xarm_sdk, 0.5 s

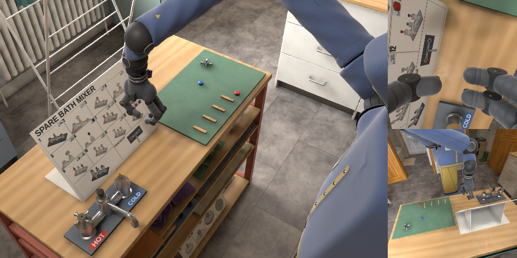R 803 -73 171, 0 1 -100, -100 -10 0, 24, tips 0 -24 158, 15 22 160, -15 22 160. Base. Camera 175 694 1192, 33 -58 -74, -88 -48 -1
arm.set_servo_cartesian([802.6, -73.4, 171.3, 179.9, 0.5, -84.3])
arm.set_gripper_position(134)
arm.move_thumb(0.0, -24.4, 158.4)
arm.move_index(15.2, 22.1, 160.1)
arm.move_middle(-15.2, 22.2, 159.9)
base.move(0.0, 0.0, 0.0)

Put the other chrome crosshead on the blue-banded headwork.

arm.set_servo_cartesian([812.3, -222.7, 163.8, 179.8, 0.1, -80.0])
arm.move_thumb(0.0, -23.7, 158.5)
arm.move_index(15.2, 22.2, 160.1)
arm.move_middle(-15.2, 22.4, 159.9)
base.move(0.1, 0.0, 0.0)
